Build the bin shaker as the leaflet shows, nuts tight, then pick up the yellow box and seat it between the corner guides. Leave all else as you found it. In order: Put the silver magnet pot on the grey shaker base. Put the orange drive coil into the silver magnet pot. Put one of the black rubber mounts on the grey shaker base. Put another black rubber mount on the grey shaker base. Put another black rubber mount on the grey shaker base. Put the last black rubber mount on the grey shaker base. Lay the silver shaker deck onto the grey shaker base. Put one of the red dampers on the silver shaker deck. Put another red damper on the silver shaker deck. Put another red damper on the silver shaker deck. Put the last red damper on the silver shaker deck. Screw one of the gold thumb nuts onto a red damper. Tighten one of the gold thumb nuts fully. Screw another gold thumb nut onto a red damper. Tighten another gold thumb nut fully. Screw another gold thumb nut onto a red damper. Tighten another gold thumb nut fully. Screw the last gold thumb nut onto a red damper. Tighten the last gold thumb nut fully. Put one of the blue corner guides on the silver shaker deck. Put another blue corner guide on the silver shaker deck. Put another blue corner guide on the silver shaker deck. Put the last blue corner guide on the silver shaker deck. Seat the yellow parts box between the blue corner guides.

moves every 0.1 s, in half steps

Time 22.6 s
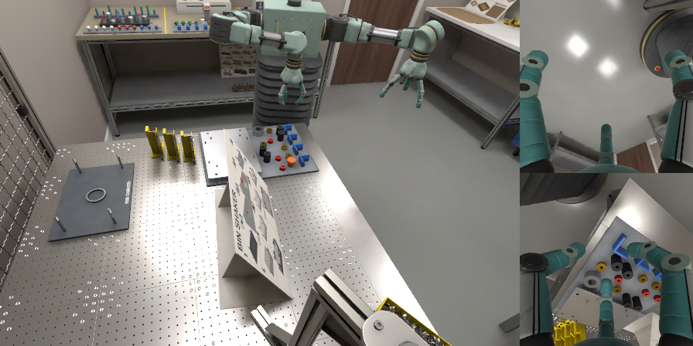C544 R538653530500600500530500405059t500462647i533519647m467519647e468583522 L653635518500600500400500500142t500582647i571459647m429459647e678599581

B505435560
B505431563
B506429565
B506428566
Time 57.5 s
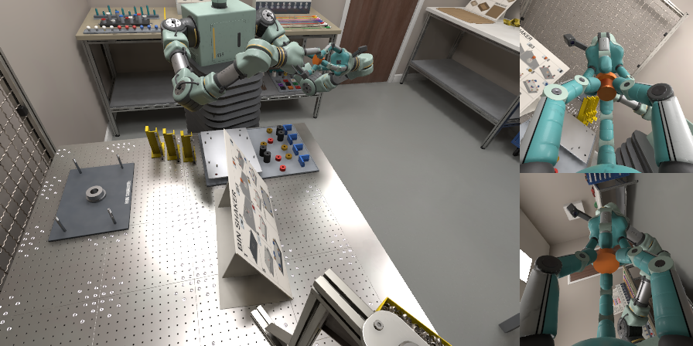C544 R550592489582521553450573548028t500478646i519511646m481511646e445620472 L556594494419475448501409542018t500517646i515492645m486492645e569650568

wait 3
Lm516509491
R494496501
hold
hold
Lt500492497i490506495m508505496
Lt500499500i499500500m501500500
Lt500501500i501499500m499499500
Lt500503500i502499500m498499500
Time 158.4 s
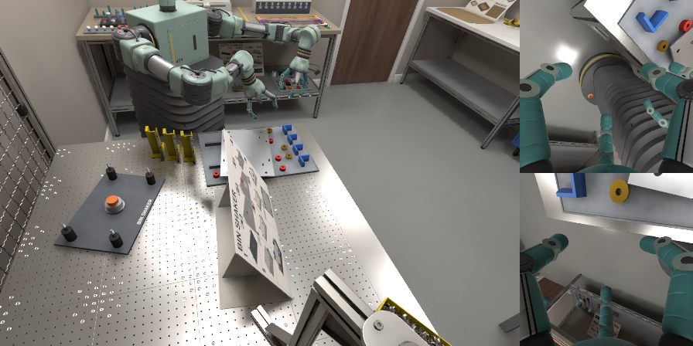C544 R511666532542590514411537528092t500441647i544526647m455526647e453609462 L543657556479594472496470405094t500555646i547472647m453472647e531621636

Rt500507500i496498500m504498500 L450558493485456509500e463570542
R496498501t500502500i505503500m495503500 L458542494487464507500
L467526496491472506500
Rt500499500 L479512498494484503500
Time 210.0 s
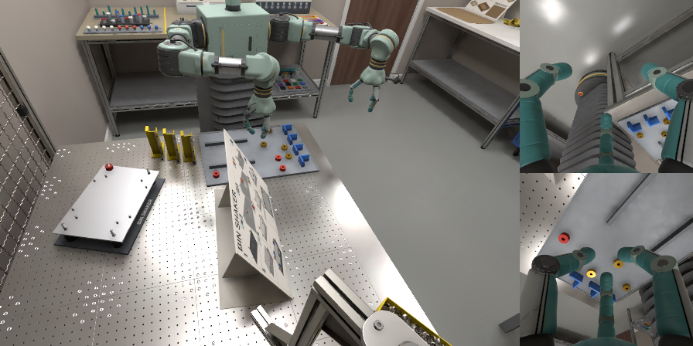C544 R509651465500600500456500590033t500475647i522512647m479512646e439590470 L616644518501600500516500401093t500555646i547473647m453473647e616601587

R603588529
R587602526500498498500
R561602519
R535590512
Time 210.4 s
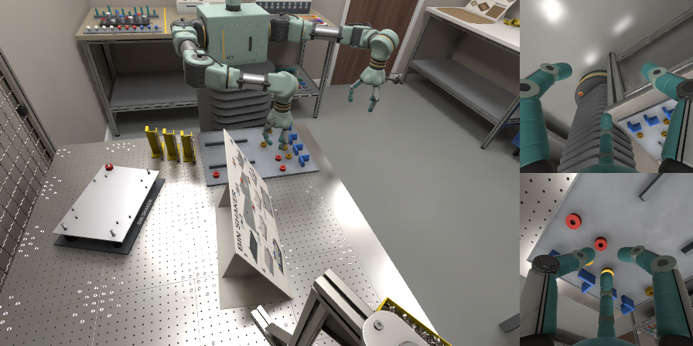C544 R525668469500600500455500589033t500475647i522512647m479512646e455601474 L616644518501600500516500401093t500555646i547473647m453473647e616601587

R515562505
R503534504
hold
hold
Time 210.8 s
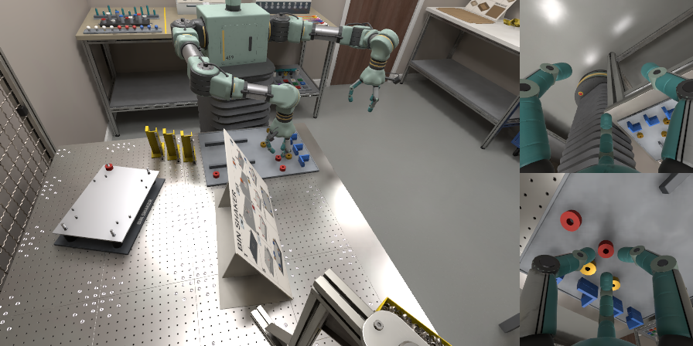C544 R528676470500600500455500589033t500475647i522512647m479512646e457607475 L616644518501600500516500401093t500555646i547473647m453473647e616601587

hold
R498496500
hold
R498506498
R495520495
R493532493
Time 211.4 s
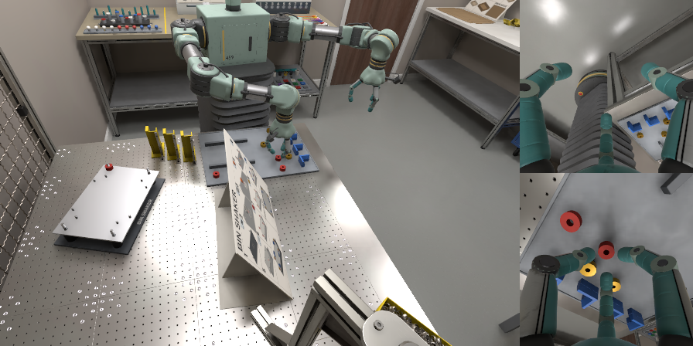C544 R528677469500600500455500589033t500475647i522512647m479512646e457608475 L616644518501600500516500401093t500555646i547473647m453473647e616601587

R493534495
R495528497
hold
R498504502500500500500
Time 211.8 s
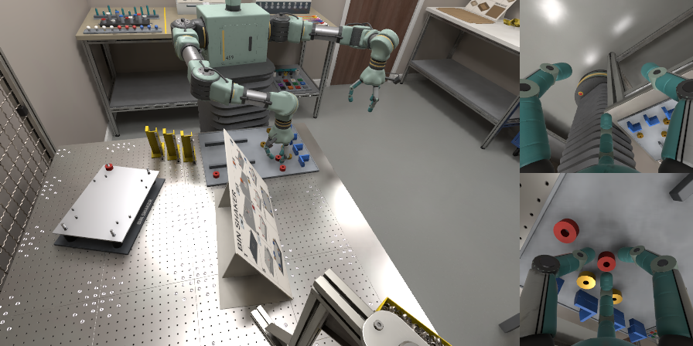C544 R527682468500600500455500589033t500475647i522512647m479512646e457611475 L616644518501600500516500401093t500555646i547473647m453473647e616601587

hold
Rt500508500i493496500m506496501
Rt500502499i498499499m501499499
Rt500506498i492495497m507496497
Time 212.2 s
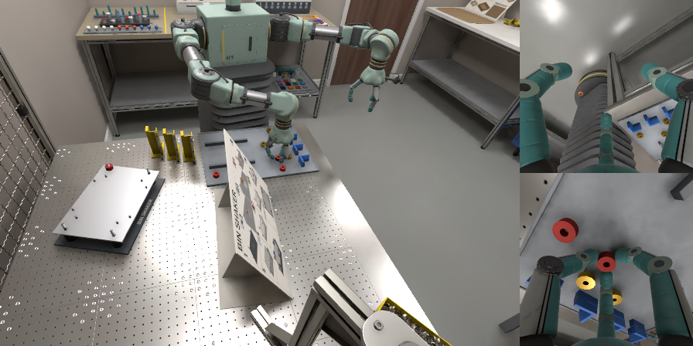C544 R527683468500600500455500589025t500480646i518510647m482511647e458611475 L616644518501600500516500401093t500555646i547473647m453473647e616601587

Rt500505500i496498500m504498500
Rt500503501i498499501m502499501
Rt500499500i499499500m501500500
Rt500504497i492495495m507496496
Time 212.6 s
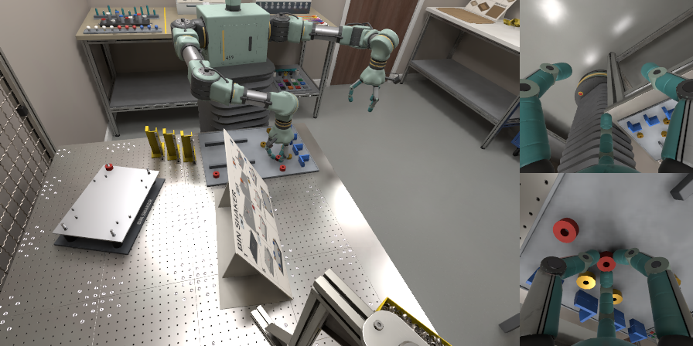C544 R527682468500600500455500589021t500482647i516509647m484510646e458611475 L616644518501600500516500401093t500555646i547473647m453473647e616601587

Rt500510494i486492491m513492492
Rt500511495
Rt500510495i488493493
hold
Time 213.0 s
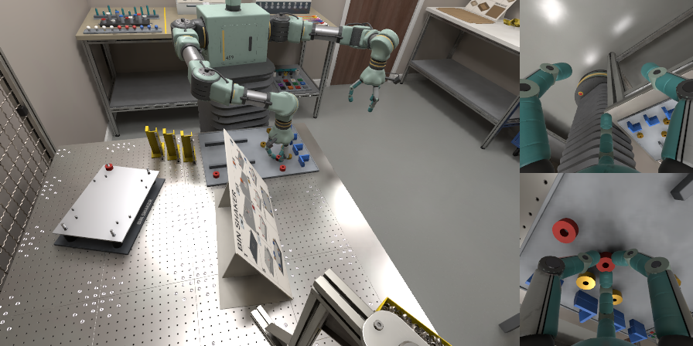C544 R527683468500600500455500589018t500482645i514508645m485508645e458611475 L616644518501600500516500401093t500555646i547473647m453473647e616601587

hold
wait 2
R494496499
hold
hold
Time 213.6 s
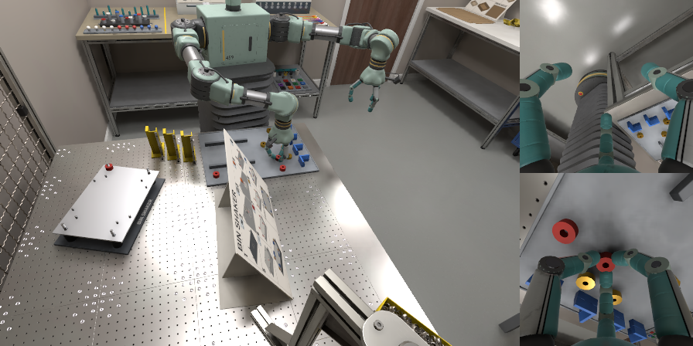C544 R527682468500600500455500589018t500482645i514508645m485508645e457611475 L616644518501600500516500401093t500555646i547473647m453473647e616601587

hold
hold
R485480497
R468464490
R439444479
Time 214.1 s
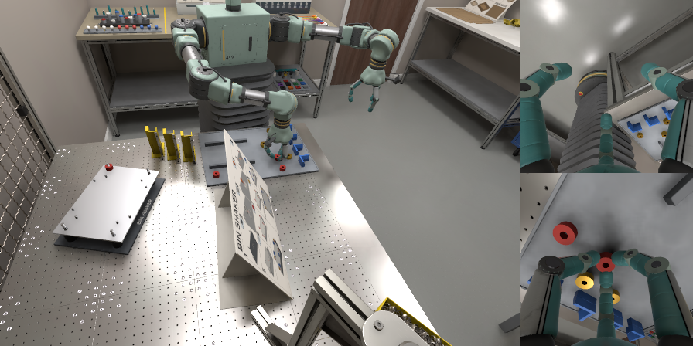C544 R525680468500600500455500589018t500482645i514508645m485508645e455609474 L616644518501600500516500401093t500555646i547473647m453473647e616601587

R413436470
R393434464
R385436461
R380440460
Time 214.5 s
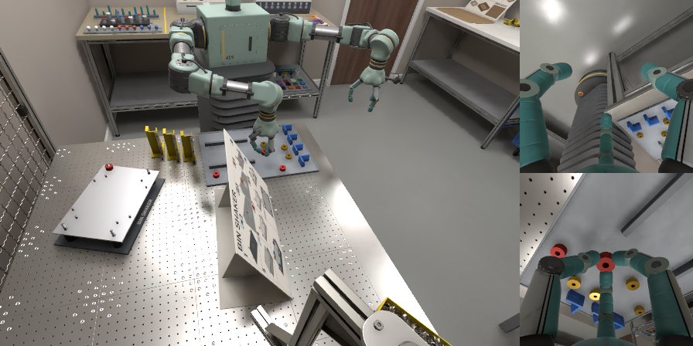C544 R510670462501600500455501589018t500483645i514508645m485508645e439602470 L616644518501600500516500401093t500555646i547473647m453473647e616601587

R378444458
R377448456
R376450457
R376454457
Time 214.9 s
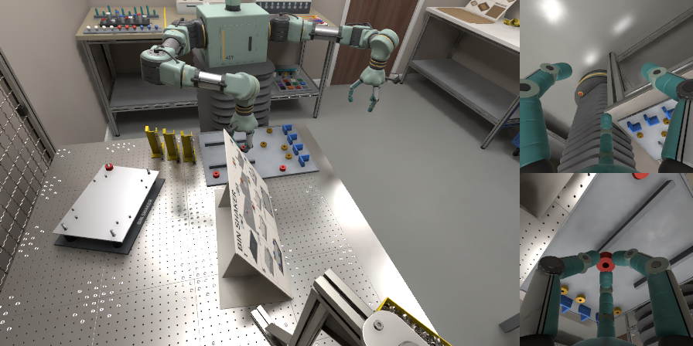C544 R492663456501600500455501589018t500483645i514508645m485508645e420595469 L616644518501600500516500401093t500555646i547473647m453473647e616601587

R376454457
R376458457
R374460457
R373464455
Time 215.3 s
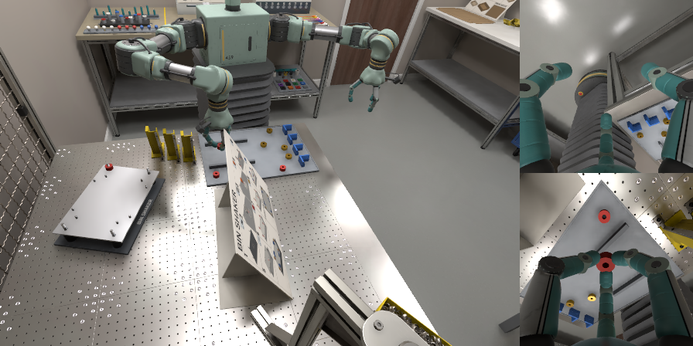C544 R472655449501600500455500589018t500483645i514508645m485508645e402591472 L616644518501600500516500401093t500555646i547473647m453473647e616601587

R371466456t500509496i489493494m513493493
R373470455
R371474456
R371480456
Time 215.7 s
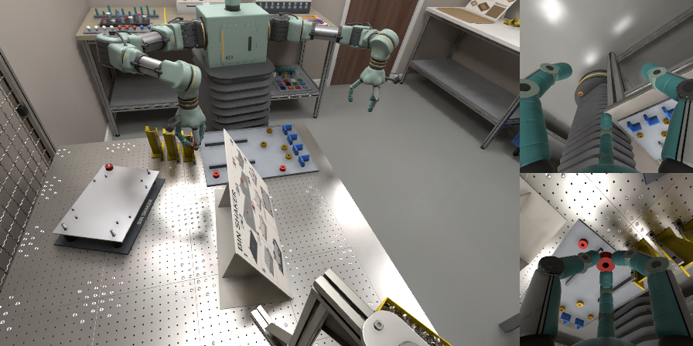C544 R450650442501600500455500589018t500482645i514508645m485508645e387588478 L616644518501600500516500401093t500555646i547473647m453473647e616601587

R371484454
R369494454
R371506456
R380530458
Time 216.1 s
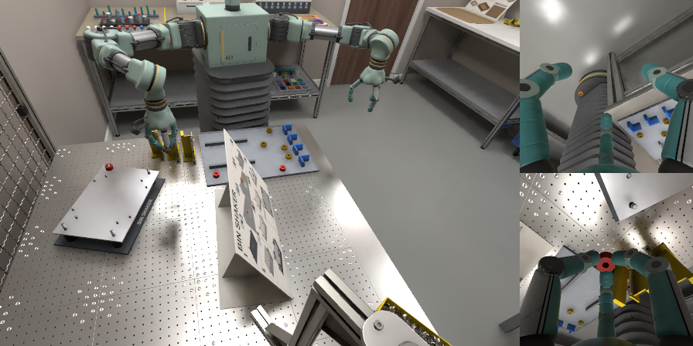C544 R429648434501600500455500589018t500482645i514508645m485508645e376588484 L616644518501600500516500401093t500555646i547473647m453473647e616601587

R395548463
R426558476
R457554488
R483536497
